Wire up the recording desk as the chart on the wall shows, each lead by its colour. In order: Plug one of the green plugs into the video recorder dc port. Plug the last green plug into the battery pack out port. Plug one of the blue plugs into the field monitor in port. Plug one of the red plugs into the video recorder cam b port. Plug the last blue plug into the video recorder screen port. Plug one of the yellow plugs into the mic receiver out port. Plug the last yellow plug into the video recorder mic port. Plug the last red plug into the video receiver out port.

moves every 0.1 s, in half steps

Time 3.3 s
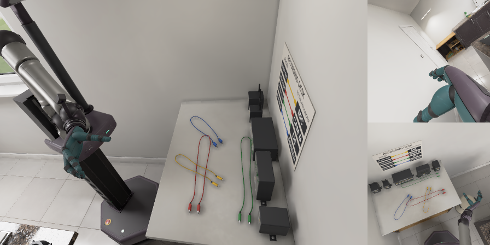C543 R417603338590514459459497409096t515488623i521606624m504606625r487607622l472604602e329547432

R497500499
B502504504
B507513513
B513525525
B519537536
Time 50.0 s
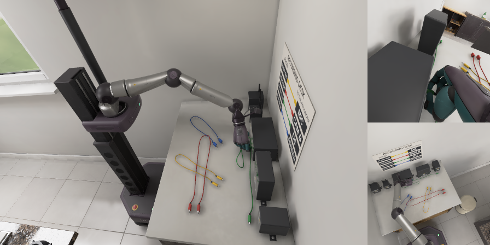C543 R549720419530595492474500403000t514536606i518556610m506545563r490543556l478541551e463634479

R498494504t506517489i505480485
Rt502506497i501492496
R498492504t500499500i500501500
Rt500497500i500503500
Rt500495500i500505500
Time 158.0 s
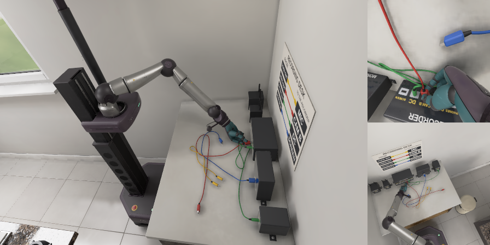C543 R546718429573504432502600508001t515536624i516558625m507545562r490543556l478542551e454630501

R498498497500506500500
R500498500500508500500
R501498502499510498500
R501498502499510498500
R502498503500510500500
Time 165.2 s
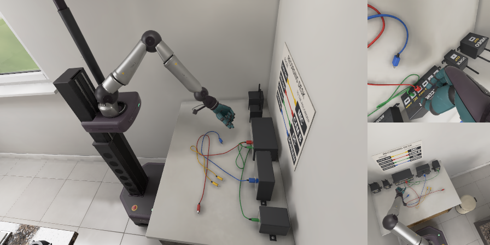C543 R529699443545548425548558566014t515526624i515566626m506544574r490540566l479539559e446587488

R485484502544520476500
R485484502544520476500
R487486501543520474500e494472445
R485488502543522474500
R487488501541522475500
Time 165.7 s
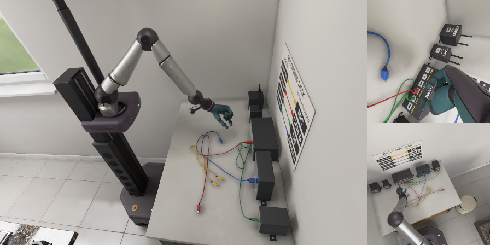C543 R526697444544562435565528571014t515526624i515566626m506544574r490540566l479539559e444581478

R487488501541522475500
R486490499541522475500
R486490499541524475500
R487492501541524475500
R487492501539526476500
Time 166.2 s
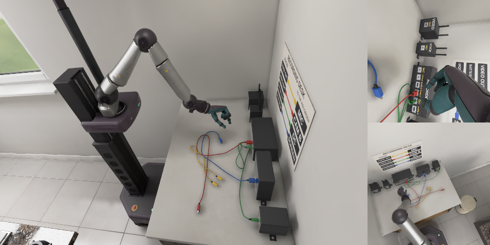C543 R524695445546571447578497562014t515526624i515566626m506544574r490540566l479539559e444578470

R487492501538526474500
R487494501538526474500
R487494501538526474500
R488496500538526474500
R488494500538528474500
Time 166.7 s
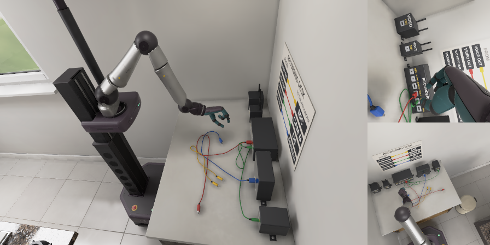C543 R522694446549576458585469543014t515526624i515566626m506544574r490540566l479539559e445579465

R487496501537528473500
R487496501535528474500
R487498501535530474500
R488498500535530474500
R488498500535530474500
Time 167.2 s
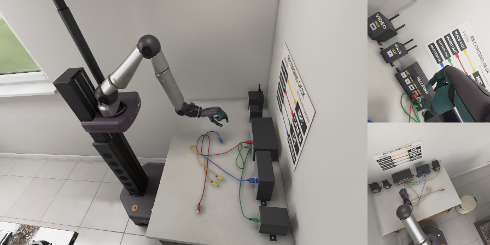C543 R520694446555576467583446514014t515526624i515566626m506544574r490540566l479539559e447583462

R488500503535530474500
R488498503534532475500
R488500503535532476500
R488500503534534475500
R489500502532534476500
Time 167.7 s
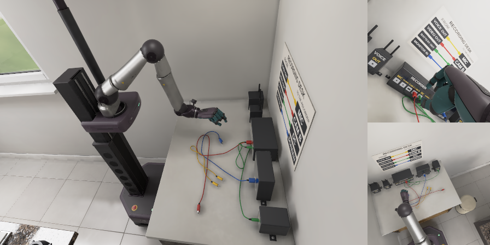C543 R518694447562574472572433482014t515526624i515566626m506544574r490540566l479539559e450587460

R489502502532534476500
R490500504532534476500
R489502505532536476500
R489502505530536477500
R489502505530538477500
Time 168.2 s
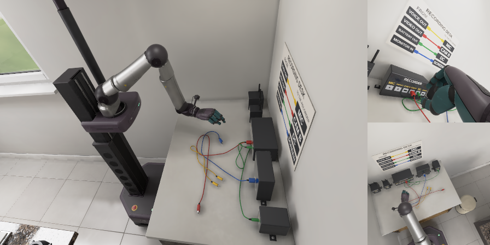C543 R517694448567570473553430451014t515526624i515566626m506544574r490540566l479539559e453593459

R489504505530538477500
R491504505529538478500
R490504506529540478500
R491504505527540479500
R490504506527540479500
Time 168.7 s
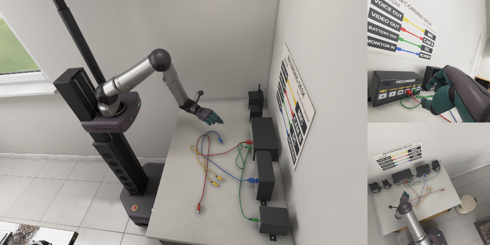C543 R516695449569565468526437427014t515526624i515566626m506544574r490540566l479539559e456598458

R491504505525542480500
R491504505525542480500
R491506505526544482500
R491506505526544482500
R491508505525544483500
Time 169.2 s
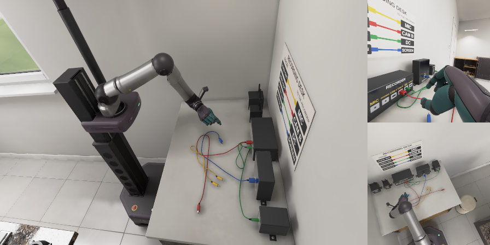C543 R514696450567563459494450414014t515526624i515566626m506544574r490540566l479539559e458603458

R493508504523544484500
R494508506524544485500
R494508506522546486500
R494508506523546488500
R494510506522548489500e508534490
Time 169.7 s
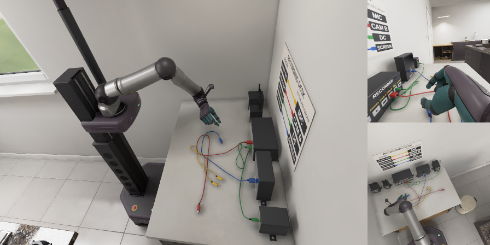C543 R513698451558564450463466414014t515526624i515566626m506544574r490540566l479539559e459608457

R493510504522548489500e508530498
R494512506523548491500e507522512
R494512506521548492500e506520513
R495514508520548495500
R496516505520550495500e508532509
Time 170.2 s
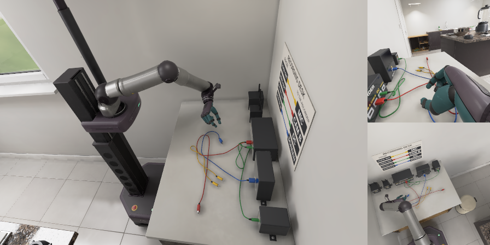C543 R512701452544569442434480427014t515526624i515566626m506544574r490540566l479539559e461613458

R498520504520550497500e507530519
R498516504518540498500
R497510502512526500500
hold
hold
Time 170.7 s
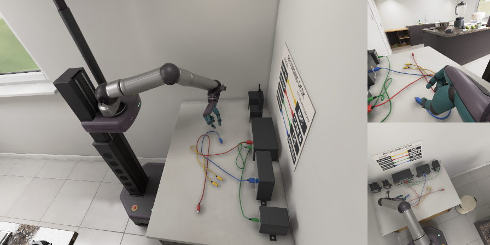C543 R511704453531574440420487442014t515526624i515566626m506544574r490540566l479539559e462617460

hold
hold
R498510501505514501500
R498522501511530503500
R498534501515538502500
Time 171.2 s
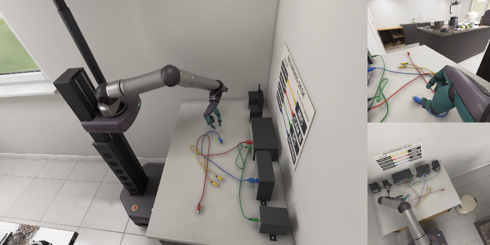C543 R511706453525576440415488449014t515526624i515566626m506544574r490540566l479539559e462620460

R498542501515538502500
R496546500511530503500
R496544500508522502500
R497532499
hold
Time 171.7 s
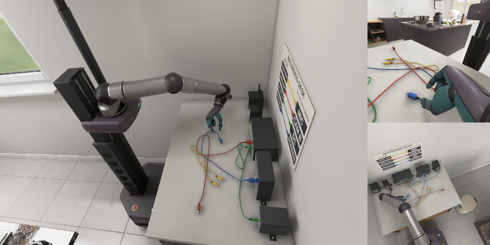C543 R510714454513580442407489464014t515526624i515566626m506544574r490540566l479539559e463631461

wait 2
R497500499
hold
R498500497
R501506483
R507514465
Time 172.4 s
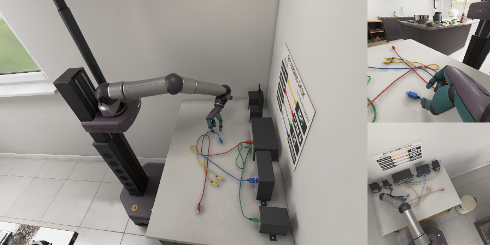C543 R511716453513580442407489464014t515526624i515566626m506544574r490540566l479539559e463632461

R511520453
R514522449
R510528459502500499500
R507532470
R501530483
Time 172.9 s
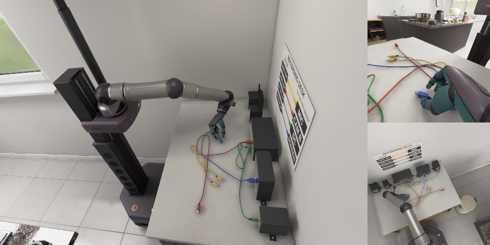C543 R513721445513581442407490465014t515526624i515566626m506544574r490540566l479539559e463637459

R499524491
R498518497
R499510498
hold
hold
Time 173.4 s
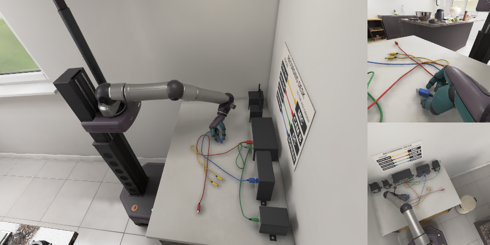C543 R514724444513581442407490464014t515526624i515566626m506544574r490540566l479539559e463640459

hold
Rt500505500i500494500
hold
Rt500505500i500494500
Rt500504500i501494500
Rt500504500i501494500
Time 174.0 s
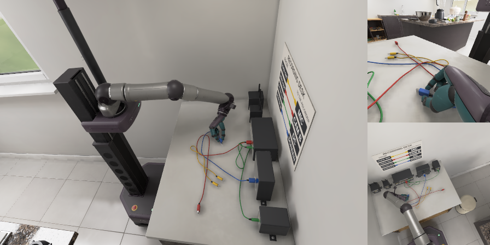C543 R514724444513581442407490464004t515532624i516559626m506544574r490540566l479539559e463640459

Rt500504500i501493499
Rt500501500i500496499
Rt501506498i501493497m500500499r500500499l500500499
Rt501510497i502489496m500500497r500500497l500500497
Rt501512496i502489496
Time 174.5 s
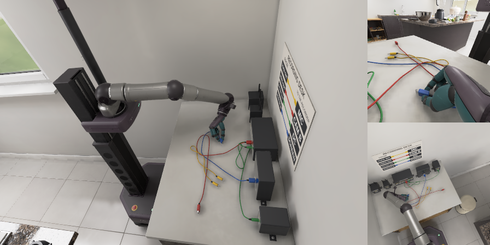C543 R514724444513581442407490464002t515533624i516556625m506544573r490540565l479539558e463640459

Rt501512496i502489496m500500497r500500497l501500497
Rm500500497r500500497
Rm500500497r500500497l501501498
Rm500500497r500500497l500500498
hold
Rm500500497r500501497l500500498
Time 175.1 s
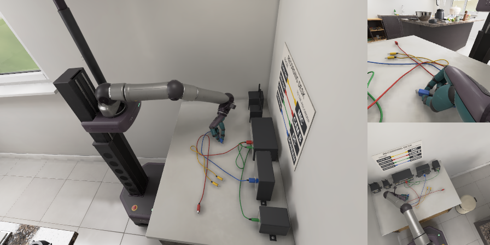C543 R514724444513581442407490464001t515534624i516556626m506544567r491540559l479540553e463640459

hold
R496492498t502511497m500500497l500501498
R498478497m500500497r499501499
R499458494504498495500
R500438488510494489500
R504426479516488481500t502512496m500501499r500501499l500501499
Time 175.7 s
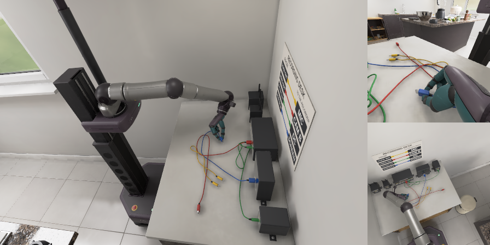C543 R514719444515581444407492463001t515534624i516556625m506544563r490541557l479541552e463634456

R503424470524484474500
R504432465529482471500
R506442464532480469500
R506452464531478467500
R508460463531478467500
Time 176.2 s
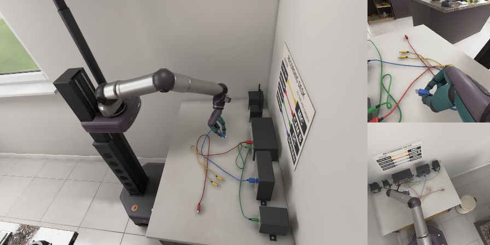C543 R517707438538585463414518453002t515534624i516556626m506545562r490542556l478542551e457611438

R508468463531478467500
R509474462534478467500
R509478462534478467500
R509482462534478467500
R509486462534478467500
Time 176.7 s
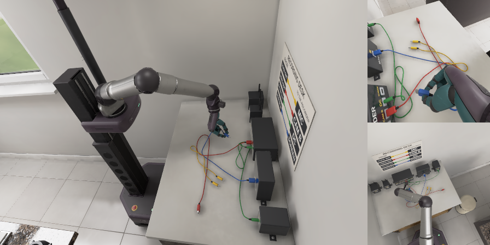C543 R520702432560579489428547448002t515534624i516556626m506545562r490542556l478542551e444599420

R511490460534478467500
R512492462534478467500
R512496462533478466500
R514502461534478467500
R514506461534480467500
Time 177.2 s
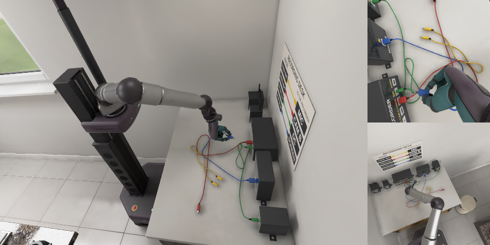C543 R523701425575564516449572453002t515534624i516556626m506545562r490542556l478542551e431599404

R516510462534480467500
R516512462534480467500
R519518462534478467500
R521522461534478467500
R524530459534480467500
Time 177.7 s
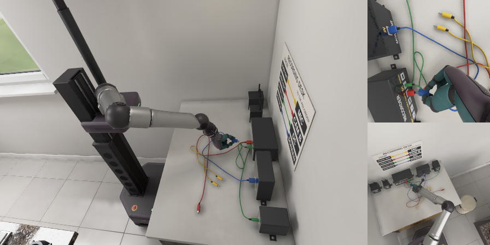C543 R528703419582540541472590467002t515534624i516556626m506545562r490542556l478542551e418615388

R526538458534480467500
R530550461533482470500
R532564464530484472500
R527570472524488478500
R522568482517492485500
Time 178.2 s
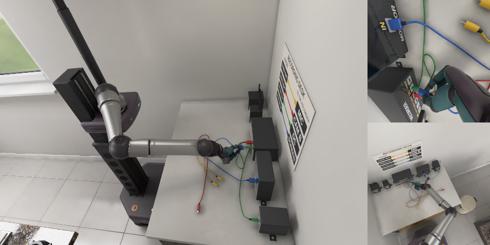C543 R534712412581514556493599487002t515534624i516556626m506545562r490542556l478542551e409651383

R514552492
Rt501511497i502488496r500501500
R500512500501498497500
hold
hold
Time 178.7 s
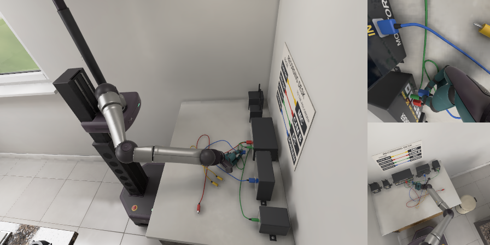C543 R536719411580508559497599490002t515533624i517555626m506545562r490543556l478542551e409661386

hold
hold
R501500502501502502500
R507500500504502502500
R512498500508502505500
R513498499508500505500
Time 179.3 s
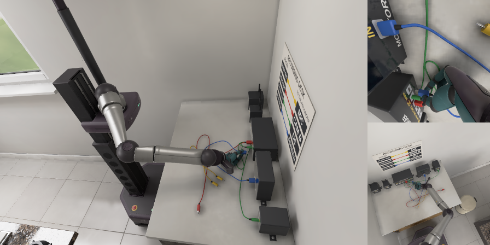C543 R537719411581508558495600493002t515533624i517555626m506545562r490543556l478542551e410661387

R513500499509500506500
R513500499510502505500
R513500499510502505500
R514500501510502505500
R513500499508502505500
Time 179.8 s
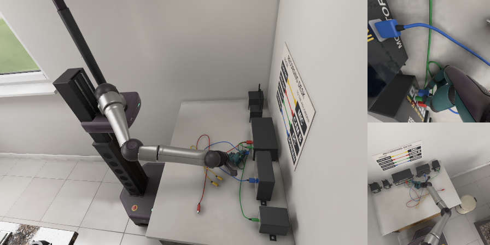C543 R540719410581508558491600500002t515533624i517555626m506545562r490543556l478542551e414662389

R513498499507500503500
R512498500e520492509
R509498499
hold
R503496501
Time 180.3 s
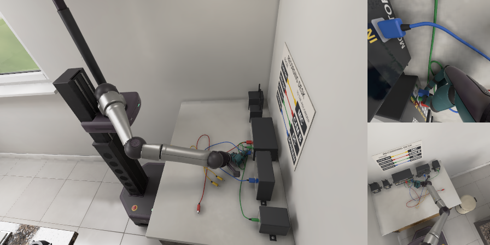C543 R543719410581507559490599502002t515533624i517555626m506545562r490543556l478542551e418661391

hold
R499498503
R499500503
R499500505
R499498505
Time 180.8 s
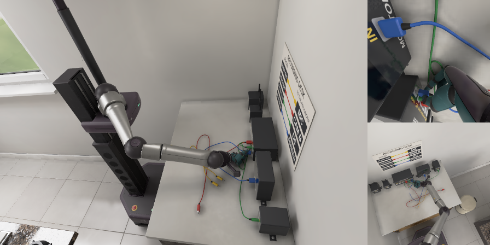C543 R543719410581507559490599502002t514534624i517555626m506545562r490543556l478542551e418661391

R500498507
hold
R499498503498494501500
R500498500500488500500
R501498497500486500500
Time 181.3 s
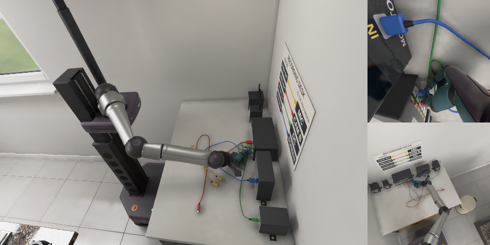C543 R543719411579507561490599501002t514534624i517555626m506545562r490543556l478542551e419661392

R502498496500486500500
R502498496500486500500e526494515
R502496496500488500500
R504496495500490500500
R505494497500492500500
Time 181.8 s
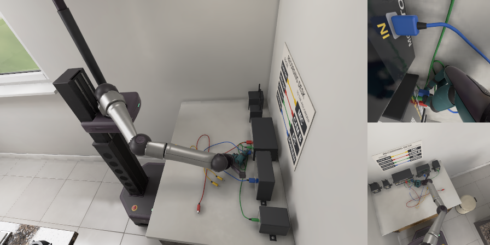C543 R543719410573508568489599501002t514534624i517555626m506545562r490543556l478542551e423661394

hold
Re508508509
hold
R502498499
hold
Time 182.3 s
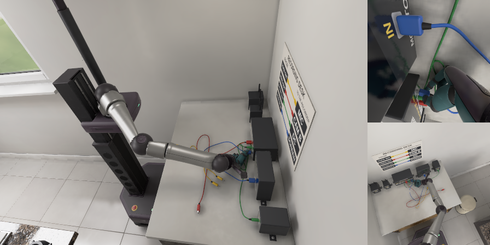C543 R543719410572508569489599500002t513534624i517556626m506545562r490543556l478542551e425662396

hold
R502496499t503515495i502483493m500500501l500500501
R501494497t504525491i504474488r500500501
R501492495t505530487i506470484
Ri506469484r499500500
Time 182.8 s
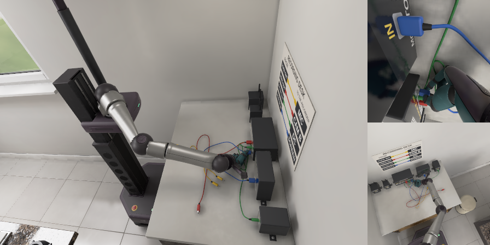C543 R544719410572508569489599500000t513535624i516556626m506545563r490543557l478542552e425662396

R503492493t505529487
R505492497i506468483r500500499l500500499
R508492498t505529487
R511492498
R512490497
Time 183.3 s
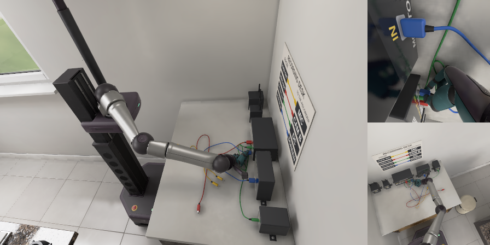C543 R544718409572508569489599500000t512536623i516556626m506545563r490543556l478542551e426661396

R515490498
R515490498
R517490497
R518490496
R520490497
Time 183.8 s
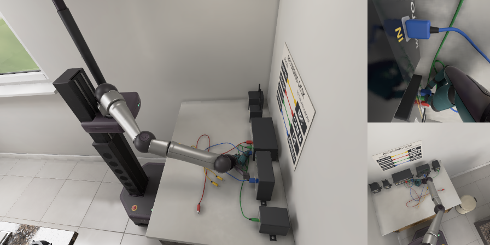C543 R545718409571508570488599500000t509538623i516557626m506545563r490543556l478542551e428661398

R521490499
hold
R514490501
hold
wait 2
R504492502
